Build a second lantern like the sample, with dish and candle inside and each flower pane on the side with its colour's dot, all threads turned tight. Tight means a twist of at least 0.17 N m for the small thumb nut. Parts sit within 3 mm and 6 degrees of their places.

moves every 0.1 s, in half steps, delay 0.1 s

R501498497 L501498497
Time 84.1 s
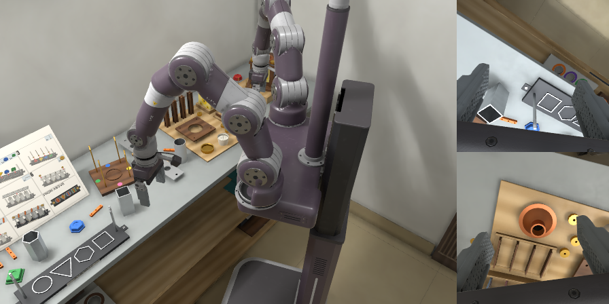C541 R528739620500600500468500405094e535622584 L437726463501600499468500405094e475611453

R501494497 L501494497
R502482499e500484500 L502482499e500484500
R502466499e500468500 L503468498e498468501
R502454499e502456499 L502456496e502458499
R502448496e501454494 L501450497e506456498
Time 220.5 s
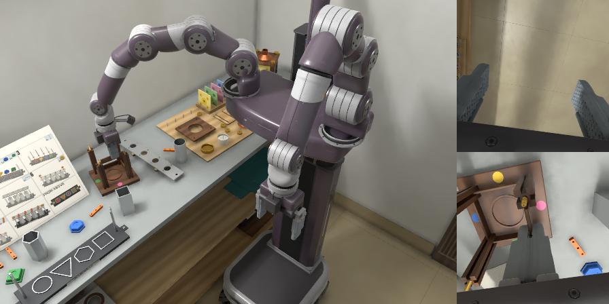C541 R387745529500600500554499416003e432635533 L527701412501600501575500434094e551587443

R502538499
R503538501
R503538501
R503538501
R503540501
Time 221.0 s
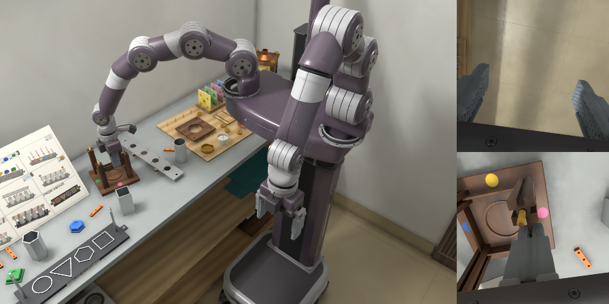C541 R387757529501600500554499416003e430645532 L527701412501600501575500434094e551587443

R503540501
R502538499
R502538499
R503536501
R503534501
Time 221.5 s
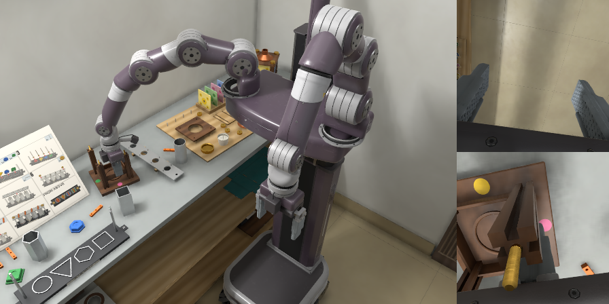C541 R387768529501600500554499416003e430656532 L527701412501600501575500434094e551587443

R503526501
R503516501
R502506499
hold
hold
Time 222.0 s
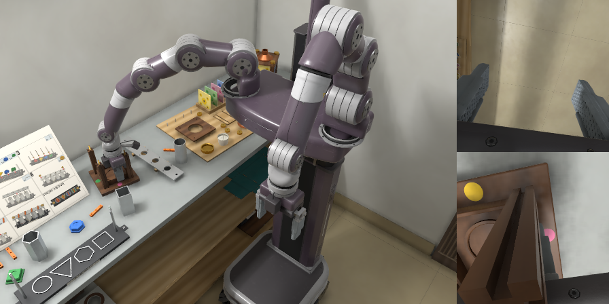C541 R387773529500600500554499416003e430660532 L527701412501600501575500434094e551587443

hold
R503498501
R502500499
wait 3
R503498501500500500540
R503494501500500500540
R503480501500500500540
R503462501500500500523
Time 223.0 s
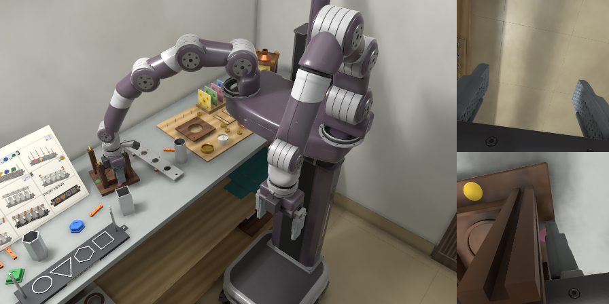C541 R387772529500600499554499416054e430659532 L527701412501600501575500434094e551587443

R504436500
R502414499
R502400499
R504392500
R512394506499504498500
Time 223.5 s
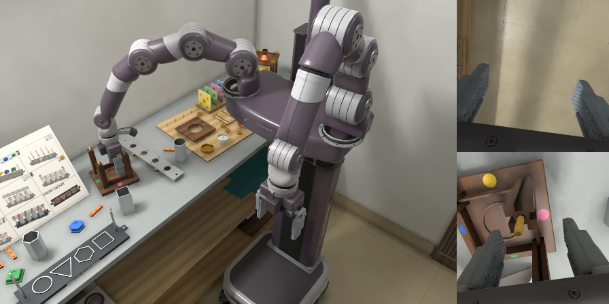C541 R387752529499600499554500416065e432637532 L527701412501600501575500434094e551587443

R522400514500510500500
R552432535501524497500
R581468554501536497500
R596490563501544497500
R600496565499546498500
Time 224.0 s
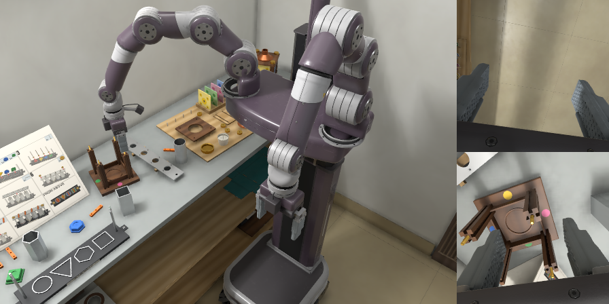C541 R400734538499600500535500406065e440617539 L527701412501600501575500434094e551587443

R600498565499546498500
R602498564501548497500
R599498563502548499500
R600500565502548499500
R600500565501546497500
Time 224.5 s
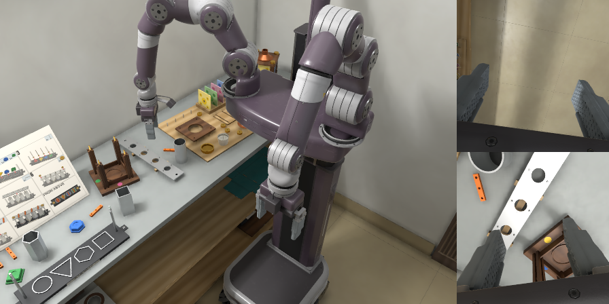C541 R427734556499600499491499400065e450610552 L527701412501600501575500434094e551587443

R601498567501546497500
R598498566502546499500
R597500564502546499500e534492575 Le501500502
R589498557500542500500e532494576 Le502500504
R580500551500538500500
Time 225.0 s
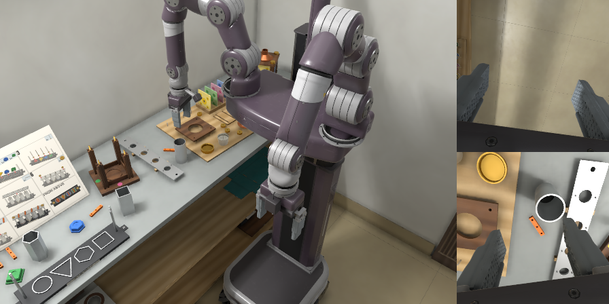C541 R453734574500600500450500413065e461607571 L527701412501600501575500434094e551587443

R558500539500528500500
R538498524502518499500
R520498510501510497500
hold
hold
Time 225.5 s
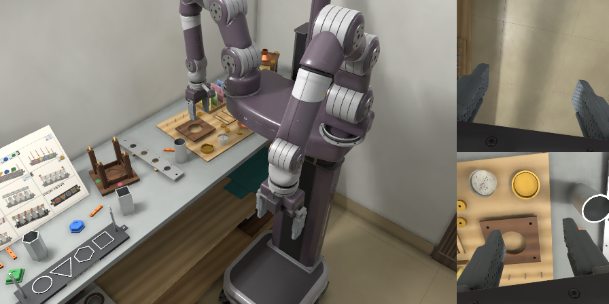C541 R465734581500600500434500425065e468607578 L527701412501600501575500434094e551587443

hold
hold
hold
B497502500
B487509500
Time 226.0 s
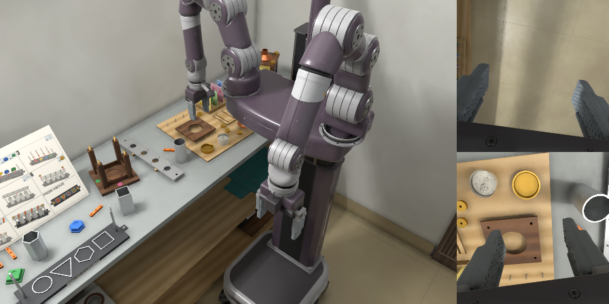C541 R465734581500600500434500425065e468607578 L527701412501600501575500434094e552587443

B473518500
B464524500
R518494505 B461526499
B463524499
B473518500
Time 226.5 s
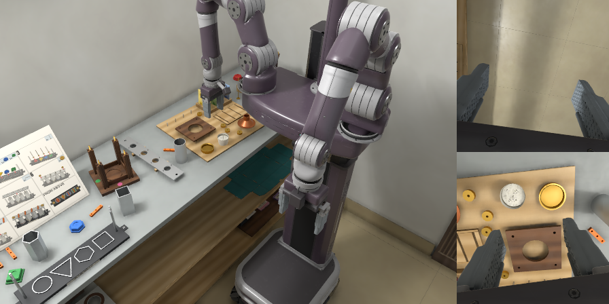C541 R486734587499600500434500425065e490607584 L548701417500600500575500434094e573587449

B486510500
hold
hold
hold
hold
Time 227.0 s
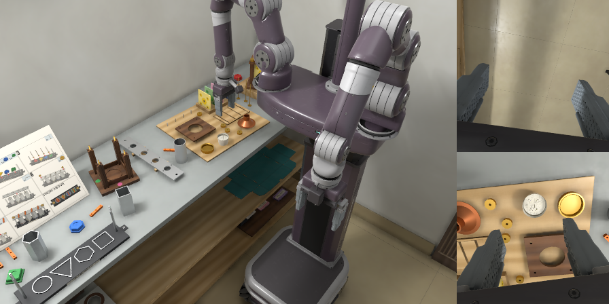C541 R490734588500600500434500425065e494607585 L551701418501600501575500434094e577587450

hold
hold
hold
hold
hold
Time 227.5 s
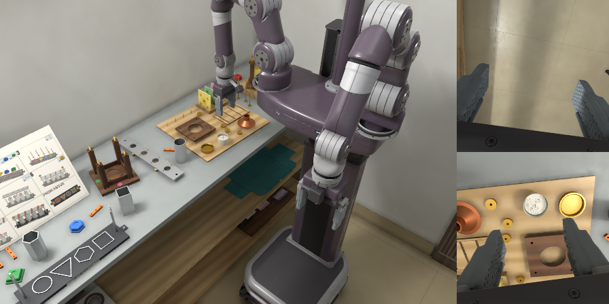C541 R491734588500600500434500425065e494607585 L553701419501600501575500434094e577587450

R502518499
R503540501
R501564502
R500580500
R499580498
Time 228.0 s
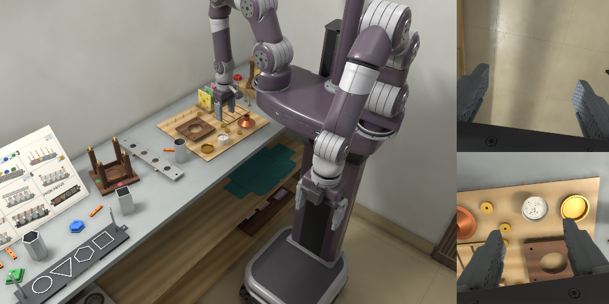C541 R491745588500600500434500425065e489621590 L553701419501600501575500434094e577587450

R501570497
R502548499
R502530499
R502514499
hold
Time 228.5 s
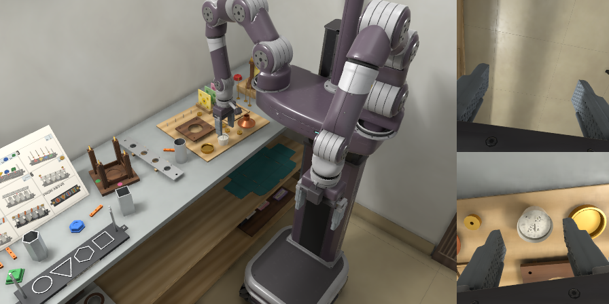C541 R490760588500600500434500425065e486634593 L552701419501600501575500434094e577587450

hold
hold
R494516505
R487534511
R489540510
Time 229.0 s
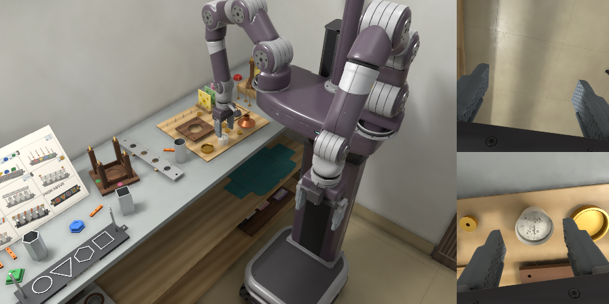C541 R489765590500600500434500425065e485638593 L552701419501600501575500434094e577587450

R494540505
R498534501
R502524499
R502512499
hold
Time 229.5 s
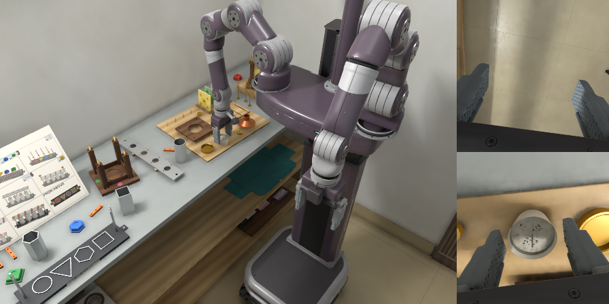C541 R488773590500600500434500425065e484646594 L552701419501600501575500434094e577587450

hold
R502498499500500500460
R502498499500500500460
R503498501500500500460
R503498501500500500490
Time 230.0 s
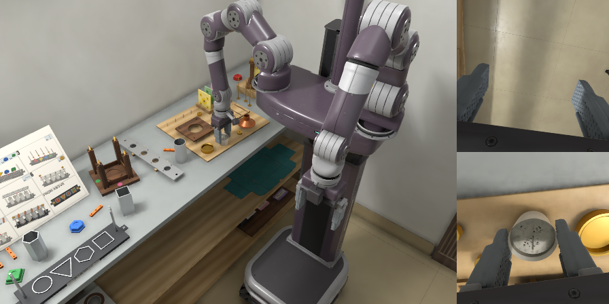C541 R488773590500600500434500425050e484646594 L552701419501600501575500434094e577587450

R502496499500500500490
R502484499501500502490
R499470498
R497456493
R489448487
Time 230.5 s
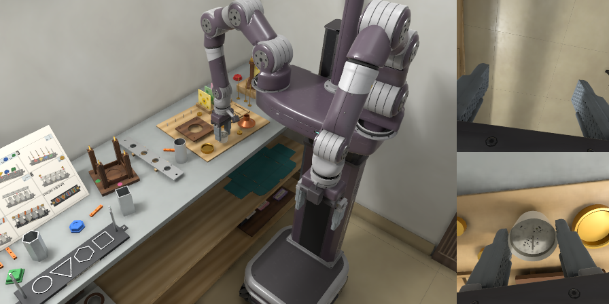C541 R487767590499600500434500425050e484640593 L552701419501600500575500434094e577587450

R484460485
R483476484
R490488489
hold
hold
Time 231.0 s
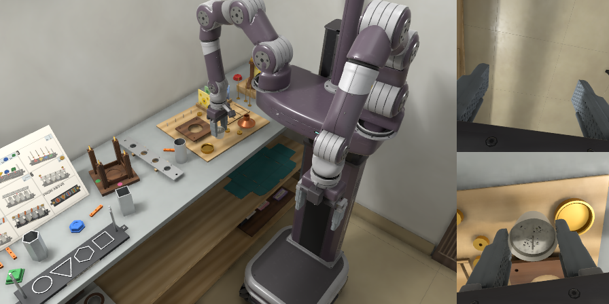C541 R484761587500600500434500425050e482634589 L552701419501600501575500434094e577587450

R503498501500500500500
hold
hold
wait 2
R482500486
R461502474499500498500
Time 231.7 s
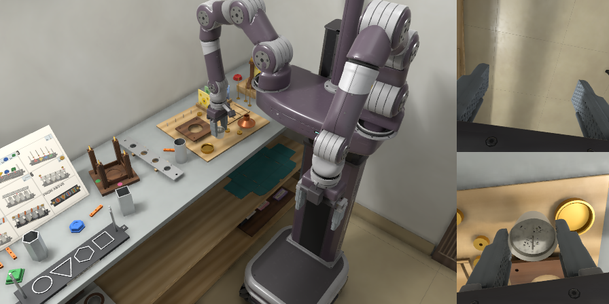C541 R483761587500600500434500425050e480634587 L552701419501600501575500434094e577587450

R448506465
R444512462497500499500
R461526474
R484538490
R498536496
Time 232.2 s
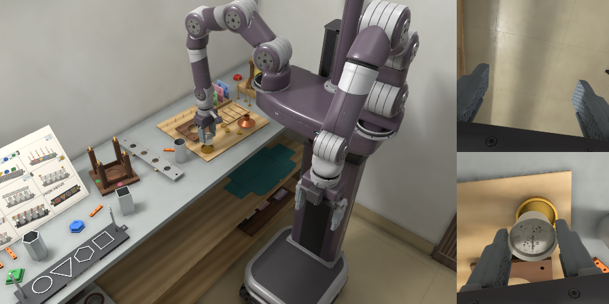C541 R471766579502600499434500425050e471640578 L552701418501600501575500434094e577587450

R502524499
R503512501
hold
hold
R502500499
